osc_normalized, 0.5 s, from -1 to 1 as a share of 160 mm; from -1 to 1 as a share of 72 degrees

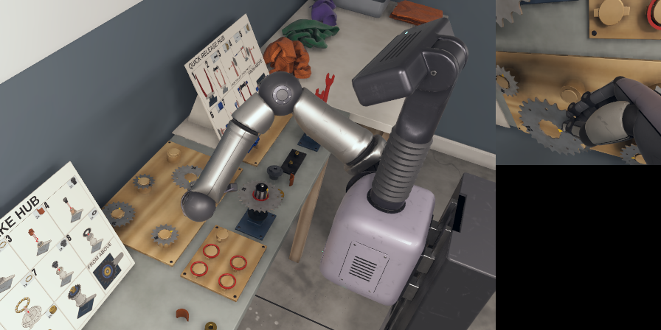R 498 -100 930, 61 -79 -9, -5 7 -100, 0, tips 13 34 104, 20 43 105, 5 42 105, -8 35 47. Base. Camera 67 703 1816, 26 -71 -66, -90 -42 10

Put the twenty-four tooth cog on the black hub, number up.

[0.000, 0.001, 0.529, 0.000, 0.000, 0.000, 1.00, 0.000, 0.000, 0.000, 0.000, 0.000, 0.000, 0.000, 0.000, 0.000, 0.000, 0.000, 0.000, 0.000, 0.000, 0.000]
